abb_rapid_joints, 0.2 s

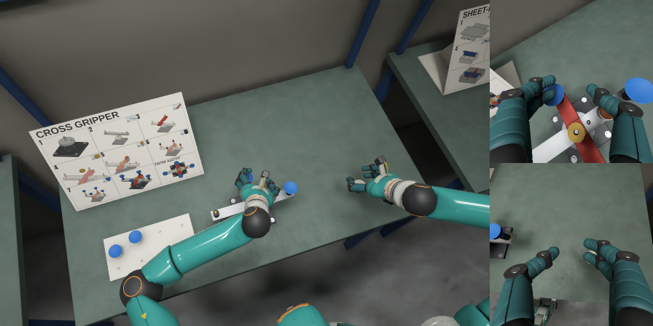R joints 128 97 -123 133 -117 46 -25, 465 -301 170, 62 8 -78, 13 -99 0, 36, tips 0 -27 146, 12 26 146, -12 26 147. L joints 79 36 -61 107 -143 76 -43, 557 -31 138, 69 -29 -67, -54 -82 -20, 47, tips 0 32 145, 12 -31 147, -12 -32 146. Torso joints 476. Base. Camera 198 133 1108, 39 -13 -91, -30 -95 1
T_ROB_R: MoveAbsJ [128.1,97.4,-123.5,133.1,-116.5,46.5,-25.1], vmax, fine, tool0;
T_ROB_R: g_MoveTo 36.4;
T_ROB_R: Set_thumb [0.0,-27.3,145.7];
T_ROB_R: Set_index [11.5,26.3,146.5];
T_ROB_R: Set_middle [-11.5,26.0,146.6];
T_ROB_L: MoveAbsJ [79.2,35.8,-60.7,107.1,-143.4,75.9,-42.8], vmax, fine, tool0;
T_ROB_L: g_MoveTo 46.8;
T_ROB_L: Set_thumb [0.0,31.9,145.2];
T_ROB_L: Set_index [11.5,-31.5,147.0];
T_ROB_L: Set_middle [-11.5,-32.4,145.8];
Set_torso [476.2];
Set_base [0.0,0.0,0.0];

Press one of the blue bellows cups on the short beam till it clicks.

T_ROB_R: MoveAbsJ [128.5,97.7,-123.3,133.2,-116.3,46.7,-25.3], vmax, fine, tool0;
T_ROB_R: g_MoveTo 36.6;
T_ROB_R: Set_index [11.5,26.0,146.4];
T_ROB_R: Set_middle [-11.5,25.9,146.7];
T_ROB_L: MoveAbsJ [79.5,36.4,-59.9,107.1,-141.6,75.8,-43.1], vmax, fine, tool0;
T_ROB_L: g_MoveTo 45.5;
T_ROB_L: Set_index [11.5,-31.6,146.9];
T_ROB_L: Set_middle [-11.5,-29.6,146.9];
Set_base [0.1,-0.1,0.0];
